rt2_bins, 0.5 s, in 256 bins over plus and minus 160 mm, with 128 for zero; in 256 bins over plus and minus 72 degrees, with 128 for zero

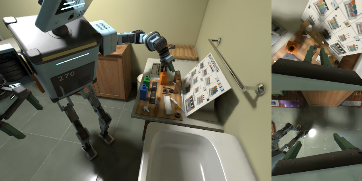R 363 -273 296, 10 12 -99, 75 -66 -1, 110. L 452 535 181, 41 28 -87, 85 -46 25, 24. Base. Camera 823 -210 657, -54 54 -64, 72 70 -1

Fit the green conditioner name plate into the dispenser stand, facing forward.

0 128 128 128 128 128 128 0 130 81 123 104 143 169 200 128 128 128
